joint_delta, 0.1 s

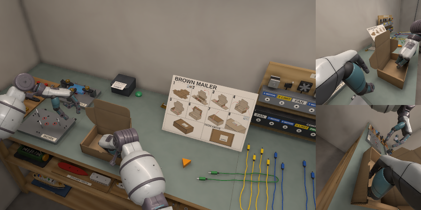R joints 78 29 -59 88 68 -60 -37, 797 -5 23, 25 -3 -97, 20 98 1, 16, tips 21 34 152, 22 87 154, 9 54 86. L joints 67 24 -6 77 66 -87 -19, 852 250 137, -10 -39 -91, -82 56 -15, 23, tips 21 -28 153, 23 -89 155, 8 -54 93. Torso joints 473. Base. Camera 195 -451 1009, 69 26 -68, 38 -92 3

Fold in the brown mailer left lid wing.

R499497495491499497495503t501497501i500499500m500501499 L504488500495475519554501t500500500i500500500m500500501 B500500500
